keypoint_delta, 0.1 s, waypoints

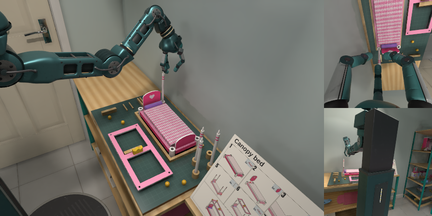R 46 497 915, 1 100 0, -99 1 12, 31, tips 0 -24 152, 20 12 152, -21 12 153. Base. Camera 790, 1 62 78, 100 -2 0

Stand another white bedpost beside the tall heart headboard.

R533508432505499501496499499t500500500i500500500m500500499 B500500500
